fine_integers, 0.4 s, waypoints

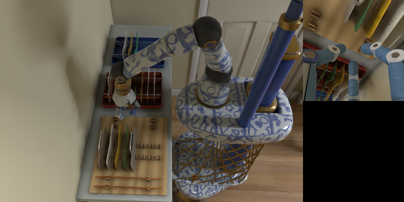R 448 144 162, 2 -1 -100, 100 1 2, 29, tips 0 -23 147, 19 11 146, -20 11 147. Base. Camera 295 820 1143, 4 -60 -80, -100 -4 -2
44842,14400,16211,22015,22139,84,2901,0,-2256,14651,1947,1101,14647,-1961,1119,14673,0,0,0

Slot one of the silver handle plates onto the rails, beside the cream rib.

43351,25146,15131,21923,22229,276,2867,0,-2285,14647,1926,1081,14644,-1966,1133,14669,-24,15,1
